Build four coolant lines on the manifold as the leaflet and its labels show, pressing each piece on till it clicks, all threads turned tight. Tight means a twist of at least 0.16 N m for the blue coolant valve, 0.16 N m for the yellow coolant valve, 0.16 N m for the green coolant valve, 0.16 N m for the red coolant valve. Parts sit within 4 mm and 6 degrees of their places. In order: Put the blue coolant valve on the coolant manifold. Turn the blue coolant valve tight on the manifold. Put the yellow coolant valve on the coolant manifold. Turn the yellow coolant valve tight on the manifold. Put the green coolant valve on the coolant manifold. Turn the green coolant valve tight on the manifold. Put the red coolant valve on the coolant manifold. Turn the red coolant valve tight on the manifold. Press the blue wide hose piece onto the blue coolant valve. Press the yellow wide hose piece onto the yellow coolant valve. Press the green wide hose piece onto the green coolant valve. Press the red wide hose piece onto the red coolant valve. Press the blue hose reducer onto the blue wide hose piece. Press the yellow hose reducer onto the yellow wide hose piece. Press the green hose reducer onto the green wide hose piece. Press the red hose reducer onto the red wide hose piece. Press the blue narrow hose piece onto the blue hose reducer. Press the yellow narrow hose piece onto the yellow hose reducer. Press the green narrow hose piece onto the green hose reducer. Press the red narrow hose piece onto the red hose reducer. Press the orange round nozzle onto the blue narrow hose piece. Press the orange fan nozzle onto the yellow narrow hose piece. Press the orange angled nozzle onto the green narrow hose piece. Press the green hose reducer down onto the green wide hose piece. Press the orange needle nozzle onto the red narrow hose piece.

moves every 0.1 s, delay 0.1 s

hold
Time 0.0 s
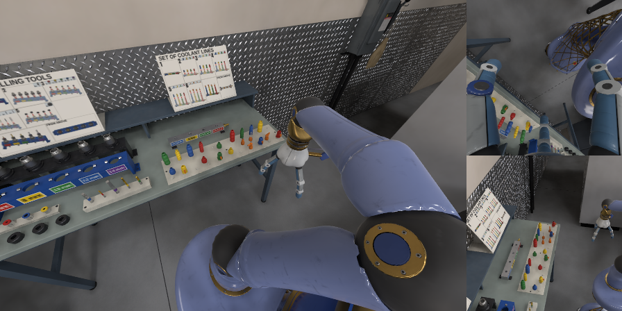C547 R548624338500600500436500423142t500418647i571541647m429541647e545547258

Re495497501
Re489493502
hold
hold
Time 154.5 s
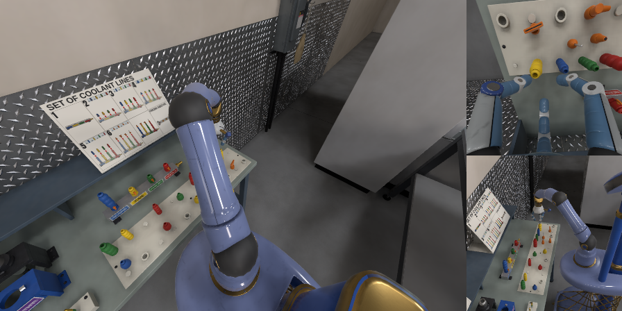C547 R482654407500600499405500469047t500468646i527515647m473516646e480559333

hold
R500500500
hold
hold
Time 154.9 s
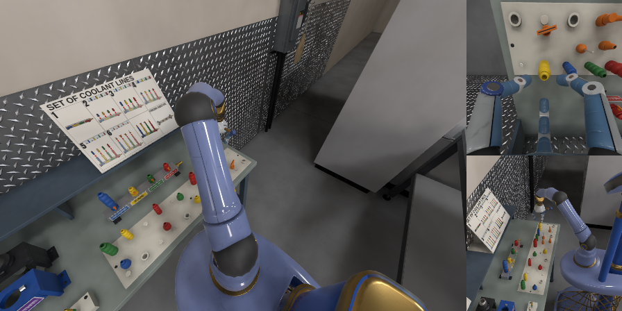C547 R485654409500600500407500464047t500468646i527515647m473516646e482559335

hold
R500507499
R500516499t500502500i497499500m502499500
R500528499t500503499i495497498m504498499
R500534500t500511497i486492495m514492495
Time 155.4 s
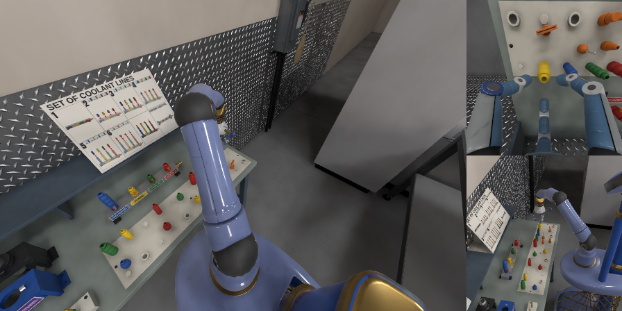C547 R485657409500600500406500465046t500469646i527515647m473515646e482560335

R500530500t500503500i497498500m503498500
R500520500t500506502i499499502m504498502
R500510499t500501502i500500503m499500503
Rt500504501m502499501
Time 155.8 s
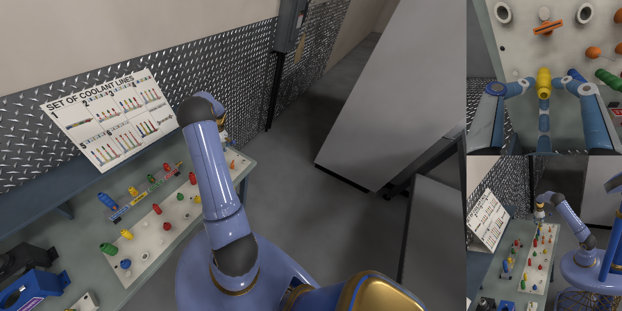C547 R485669409500600499407500464031t500475646i520511646m480512646e481565339

R500500500t500503499i497498499m503498499
Rt500514494i484491491m517491491
Rt500523488i473484482m528484482
Rt500523487i472484481m528484481
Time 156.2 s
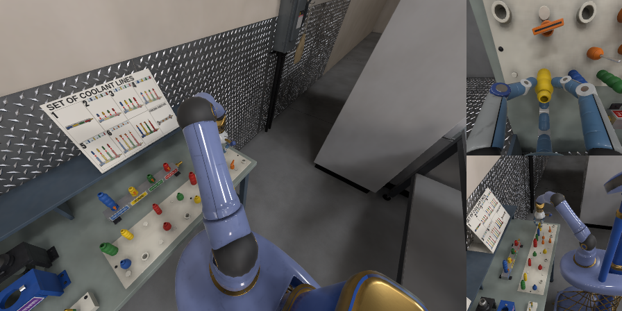C547 R485670409500600500407500465027t500478647i518511646m482510646e481565339

Rt500522488i473485482m526484482
hold
R500499500t500515493i480488488m520488488
R500493500m519488489
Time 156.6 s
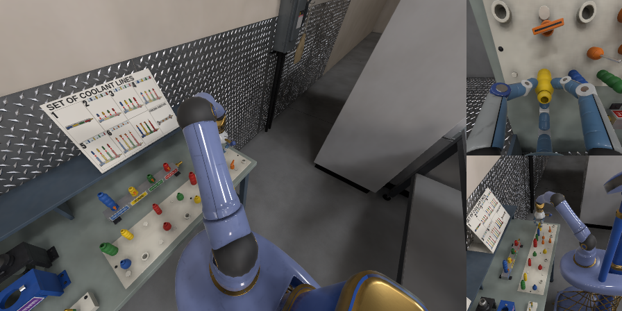C547 R485670409500600500406500465025t500480646i518511646m483510646e481565339

R500484500
R500470500m520488488e499489489
R498459498
R488452492t500517492i479487487m521487487
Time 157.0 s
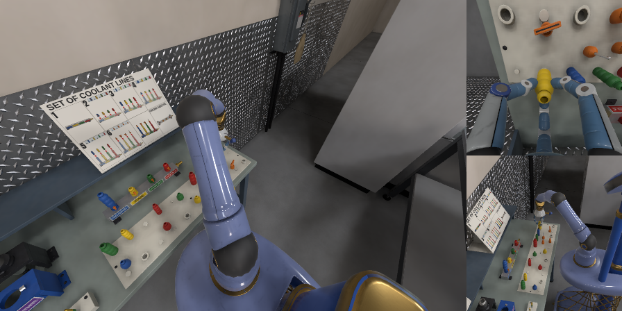C547 R485666409500600500406500465025t500479646i518510646m482510646e481562337

R477452485t500519490i476486485m524486485
R463462477t500522488i473485482m526484482
R453475471t500523488i472484481m527484481
R448486469t500522488
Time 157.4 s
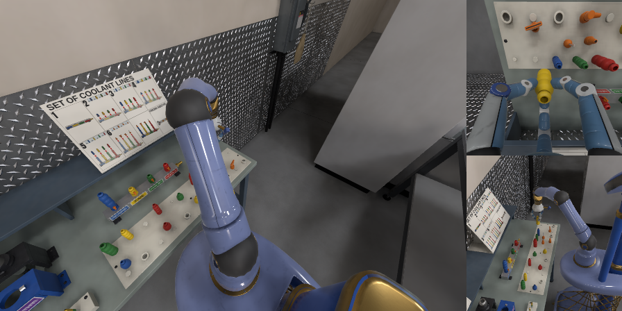C547 R476645403500600501406500465025t500480646i518510646m483510646e480554327

R447492467
R447496467e483494477
R446497467
R445498466t500520490i475485484m525485484
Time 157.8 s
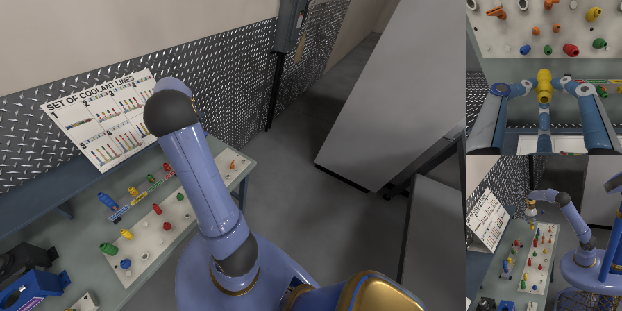C547 R455641390500600501406500465025t500480646i518510646m483510645e474549316

R448498467t500522489i473484482m526484482
R447498467t500523488i472483480m528483481
R446499467t500517491i478487486m521487486
R446499466t500515493i480488488m519488489
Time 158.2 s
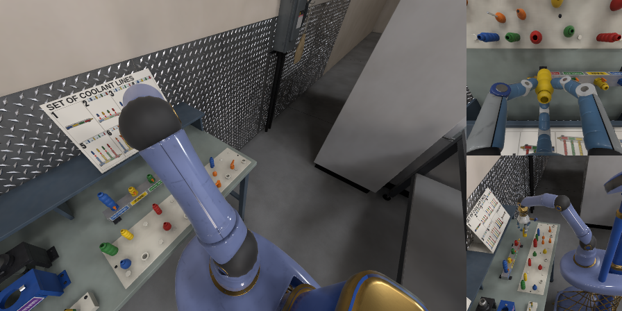C547 R432640376500600500406500465025t500480646i518510646m483510646e468548308

R448498467t500517492i479487487m521487488e479506486
R448498467t500516492i479488488m520488488
R447499467500500500500t500517492
R452499470
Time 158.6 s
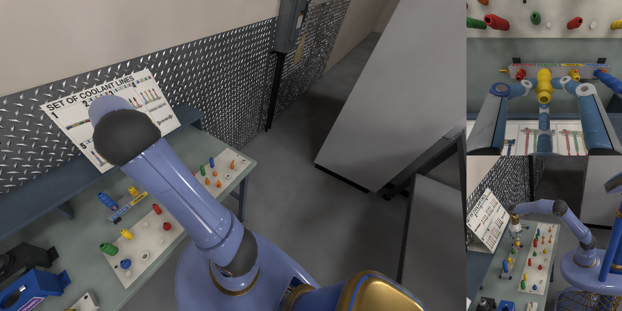C547 R410640362500600500406500465025t500479646i518510646m483510646e460551302

R458498474
R469499481i478487487m521487487
R480500488t500516492i480488488m520487488
R490499494
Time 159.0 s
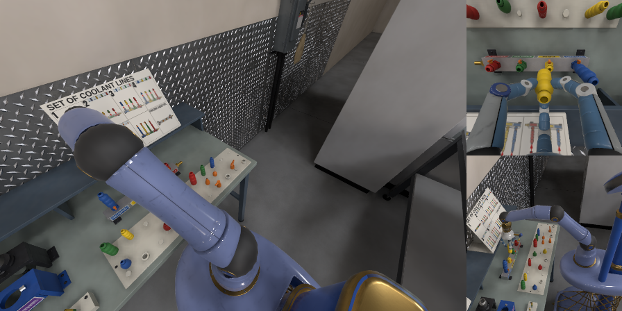C547 R393639351501600500406501465025t500479646i518510646m483510646e452555299

hold
hold
hold
hold
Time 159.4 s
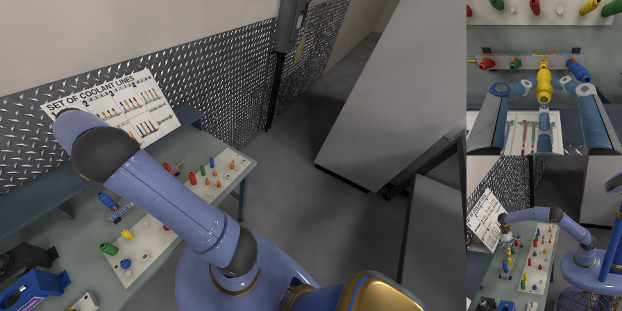C547 R390639349500600500406500465025t500479646i518510646m482510646e451556299

R500508501
R500518501
R499527502
R500529501
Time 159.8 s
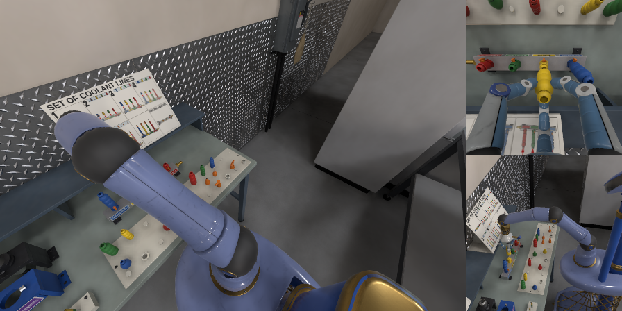C547 R390643349500600500406500465025t500479646i518510646m482510646e450557300

R500524500t500518491i478487486m522487487
R500517500500500500500t500521489i475485483m524485484
R500512500t500519490i476486485m523486485
R500511500t500517492i480488488m520488488
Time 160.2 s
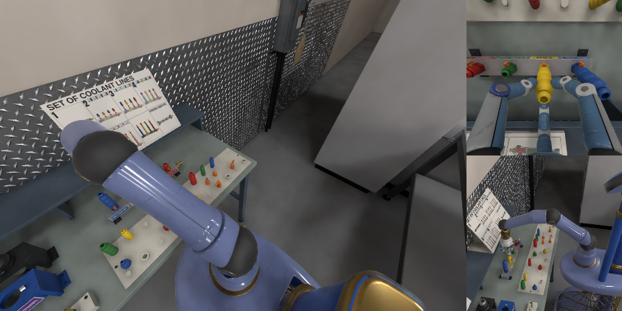C547 R390653350500600500406500465025t500479646i518510646m483510646e448560301

R500512500t500518491i478487486m522487487
R500516500t500522489i474484483m526484483
Rt500525486i470483479m530483478
R500514500t500527485i468482477m532482477
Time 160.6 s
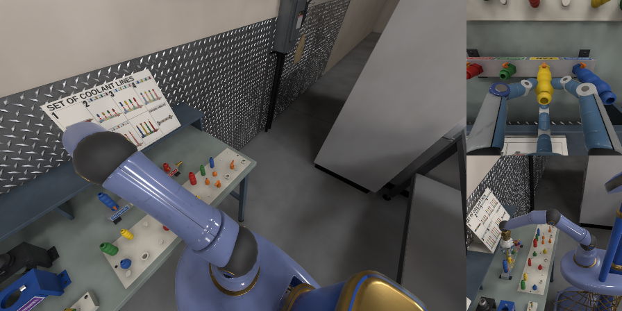C547 R390655350500600501406500465024t500480645i518510645m483510645e447561302

hold
Ri468481477
R499513500
R499509500
R500505499
R500503499
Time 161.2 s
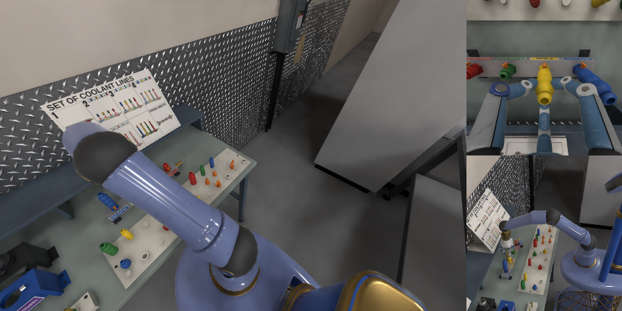C547 R390654350500600500406500465024t500480645i517511645m483510644e447561302

R500501500
R500499500
R500499500
R500498500
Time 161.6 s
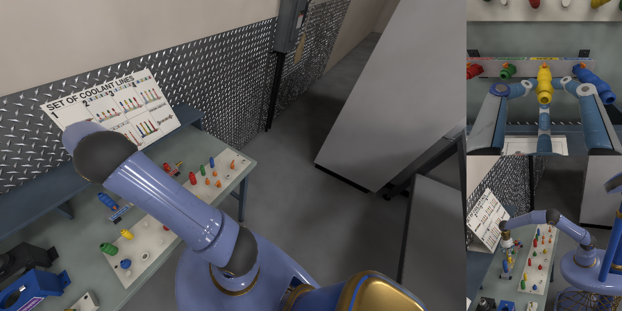C547 R390654350500600500406500465024t500480645i518511645m483510645e448560301

Rt500521489i473484483m526484483
Rt500520490i475485484m525485484
Rt500523488i472483481m528484481
Rt500526486i469482478m531482478
Rt500527485i468481476m532481476
Rt500521489i474485483m525485483
R500499499t500507497i491494496m509495496
R500500499t500499500i501500500m499500500
Rt500499500m499501500
R500501500t500499500i501501500m499501500
Rt500498500i502501500m499501500
R500499500
R500492500t500493500i506503500m494504500e500499497
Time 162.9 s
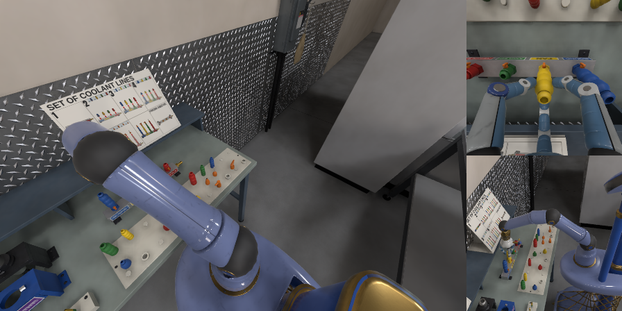C547 R390654350500600500406500465031t500476646i520512646m480512646e448560301

R500482499m493504500e502496495
R501467495t500495501i505503501m494503501
R501459487t500497501
R500473467
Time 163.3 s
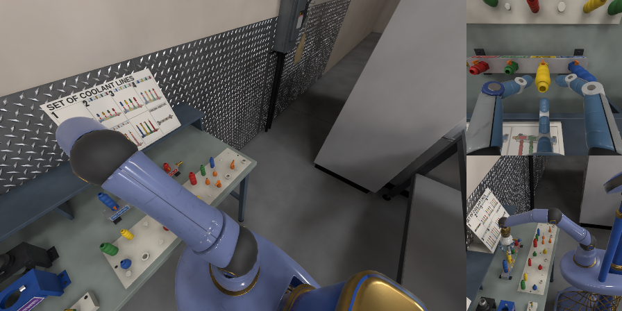C547 R390644348500600500406500465044t500470646i526515646m474515646e449558299

R499495446
R499512435
R499518434
R499521436
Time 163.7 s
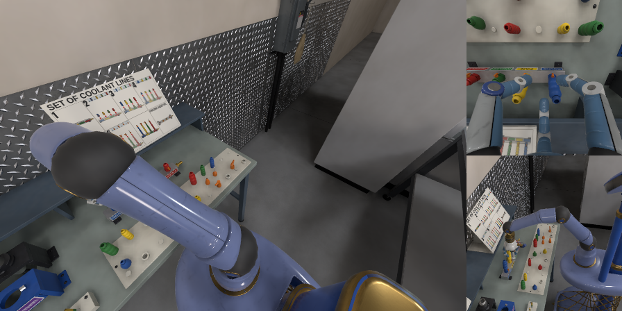C547 R390643326500600501406500465046t500469647i527515647m473515647e455551289

R499521437
R500520441e501498475
R500517447
R500513460
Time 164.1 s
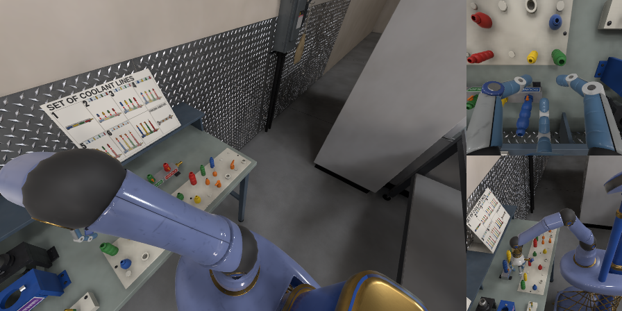C547 R390652301500600501406500465046t500469647i527515647m473515647e457549279

R500508474
R500503488
R500501496
R500500500
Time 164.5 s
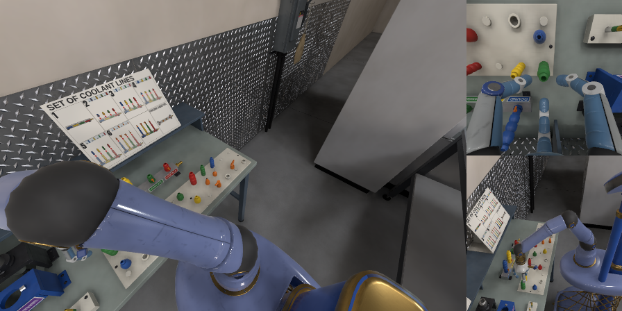C547 R390655291500600500406500465046t500469647i527515647m473515647e457549274

hold
hold
R500507501
R500516502t500503500i498498500m503499500
R499528501t500504499i496497499m505497499
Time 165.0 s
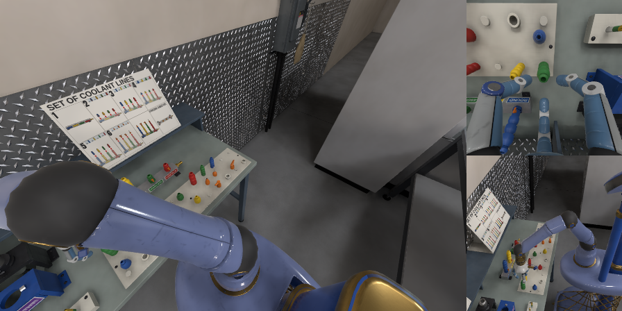C547 R390657292500600500406500465046t500469647i527515647m473515647e456549274

R499534501t500511496i487492495m513492495
R500530501t500504500i497498500m503498500
R500520500t500507501i498499501m502499501
R500509500t500500502i500500502m500500502
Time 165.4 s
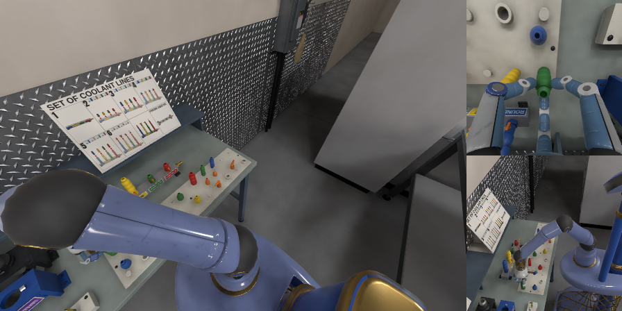C547 R390669292501600500406501465029t500476645i519511645m481511645e450554274

Rt500497501i502502501m502499501
Rt500502499i498499499m501499499
Rt500515494i484491492m515492492
Rt500526487i472484482m527485482
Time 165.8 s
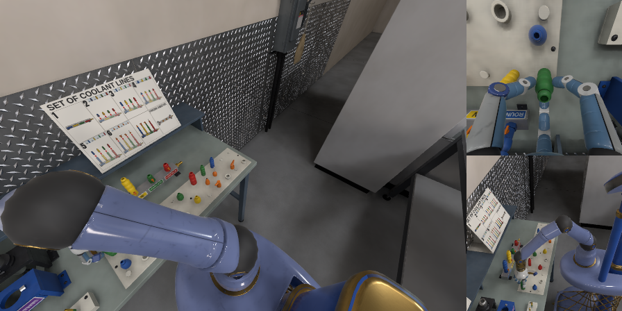C547 R390670292500600500406500465029t500477646i520511646m482510646e449555275

R500500500t500529483i467481475m532481475
Rt500527484m531482476
Rt500526485i468480476m531482477
R500499500t500521490i473483483m525486484
R500493500t500518491i477485485m522488486
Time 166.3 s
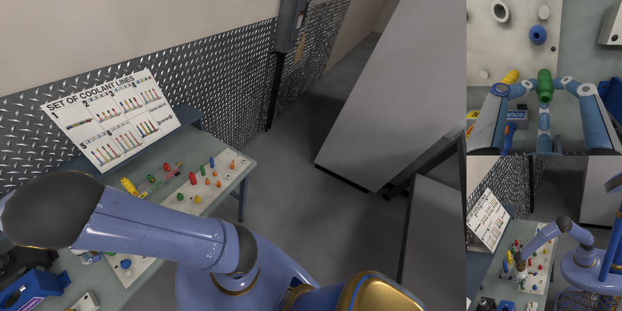C547 R390671292500600500406500465024t500481645i518512645m484510645e449555275

R500484500
R501471500m522488487
R502460502
R506453512t500520490i475484484m524487485
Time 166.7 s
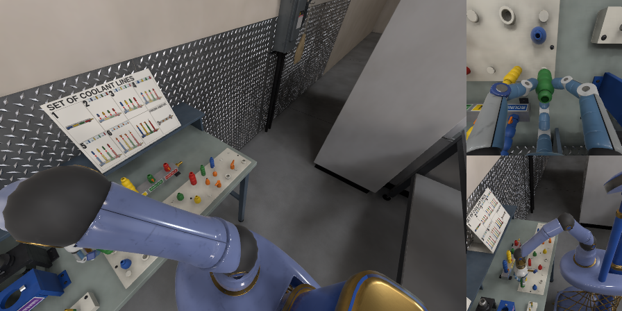C547 R390662292500600500406500465025t500480645i518511645m484510645e452552275

R510452524t500523488i472482481m527485482e524484506
R516460538t500525486i469481477m529484479
R521473547t500526485i468480476m531483478
R524484554m530483478
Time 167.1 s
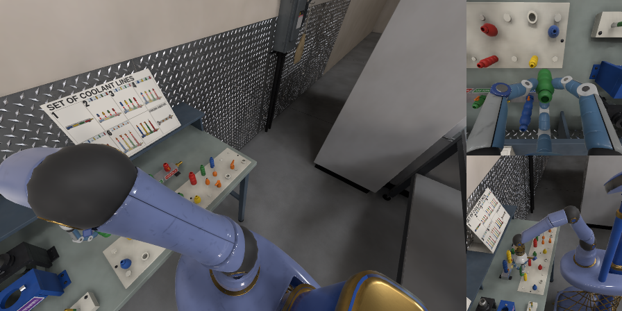C547 R394644303499600500406499465024t500480645i518511645m484510645e462545277

R525489556t500524487i470481479m528485481
R526493557t500518491i477485486m521489488
R525496557
R525497556t500521489i473483483m524487485
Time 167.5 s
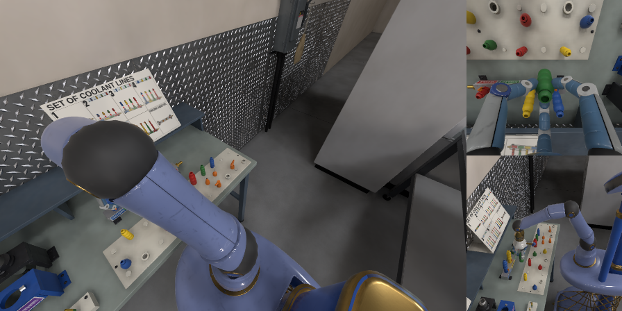C547 R405640327500600499406500465024t500480645i519511645m484510645e467543285

R523497557t500524487i471482479m527485481
R516497559t500526485i468480476m530483478e489510522
R505498559t500521490i474483483m524487485e482516525
R490499551e477521527
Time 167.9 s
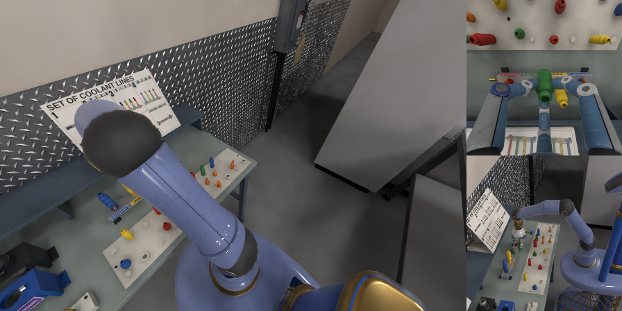C547 R412639351500600499406500465024t500480645i519511645m484510645e465545294

R481500542t500523488i471482480m526486483e477524526
R480500529t500525486i468481477m529484480e481521520
R484500517i469481478m528484480e488515513
R491500507m528485481e494507505
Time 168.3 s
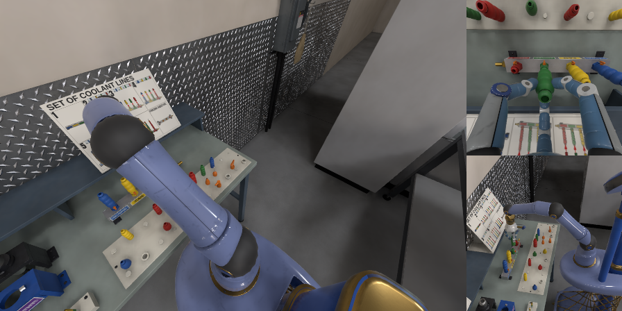C547 R406639366501600499407501464024t500480646i519511645m484510645e456555305

Rt500522488i472482481m525487484
Rt500517492i478486487m519490489
R500499499500500501500
hold
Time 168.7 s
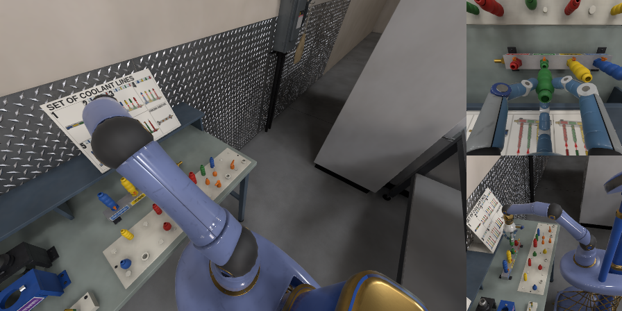C547 R404639367500600500406500465024t500480646i519511645m484510645e454557307

Rt500517492
hold
hold
R500508501500500499500
R500517501499500498500m518490490
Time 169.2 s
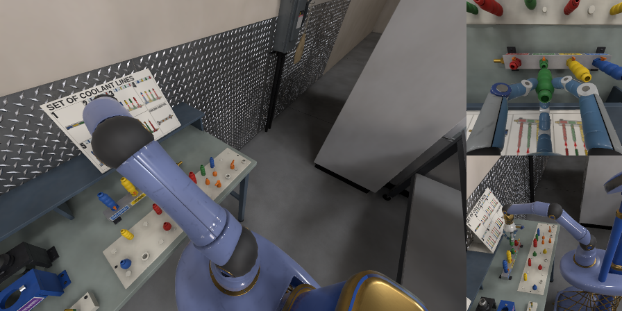C547 R404639367500600500406500465025t500480646i519511646m484510645e455556307

R500526501
R500530501
R500525500500500500500
R501517500t500519490i475485484m521489487
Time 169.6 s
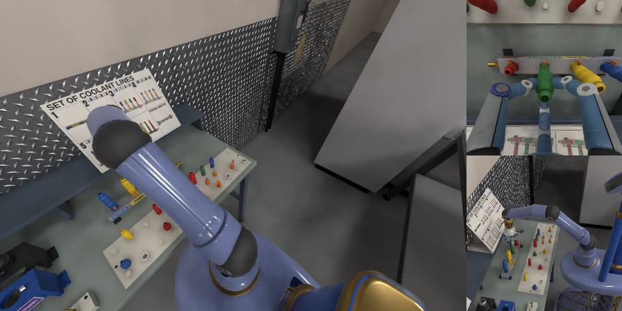C547 R404650368502600499407501464025t500480646i519511646m484510645e452560309

R501512500t500520489i474484483m523488486
R500511500
R500511500t500517492i478486487m518490490
R500514500t500519490i475484484m522488487
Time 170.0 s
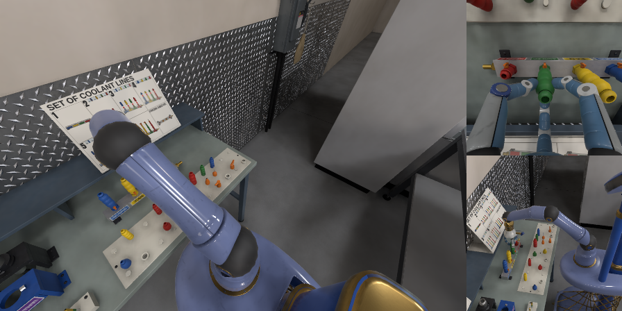C547 R404654368501600499407501465024t500480645i519511645m484510645e450561310

R500514500t500524487i471482480m526484481
R500513500t500526485i467481477m530482478
hold
Rt500526485
hold
R499509499
R499505499
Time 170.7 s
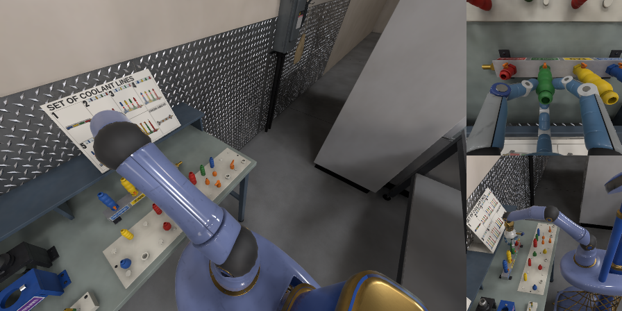C547 R404655368501600499406501465023t500481645i518512645m484509644e450562310

R500502499
R500500500
R500499500
hold
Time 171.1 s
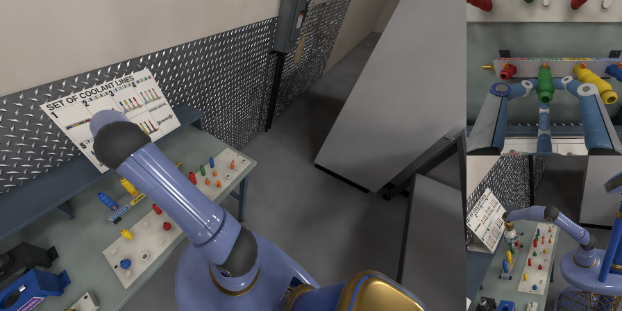C547 R404654368502600499407501464024t500481645i518512645m484509644e451561310

R500498499t500524487i470481479m528484480
Rt500518491i476485486m521487487
Rt500520490i475484484m523487485
Rt500523488i471483481m526485482
Rt500526486i469481478m529483479
Rt500527484i467481476m530483477
Rt500521489i474485484m524486484
R500499500t500507497i491494496m509495496
Rt500499500i501500500m499500500
R500500500t500499500m499501500
Rt500499500i501501500m499501500
Rt500498500i501501500m499501500
R500499500m499501500
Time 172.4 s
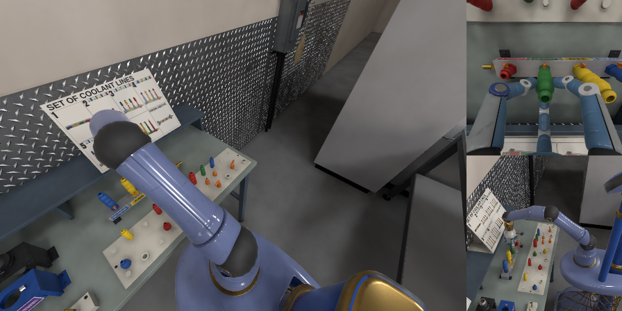C547 R404654368502600499407501464029t500478646i521513646m482511645e451561310

R500494500t500492500i506503500m493504500
R501486500m492504501
R503473500
R509466500i502501501m496502501e509488493
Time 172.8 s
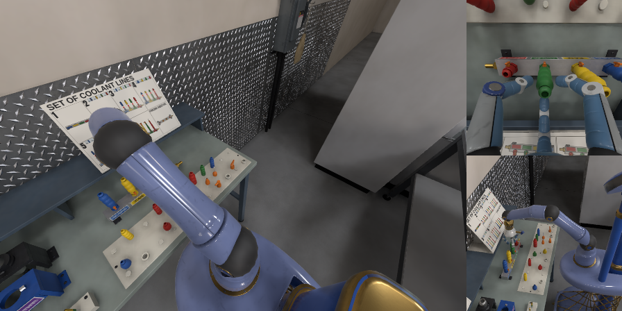C547 R404650367502600499407501465043t500470646i526515646m476514646e452560309

R528477501
R546496502t500499500
R556509503
R557515503500500500500
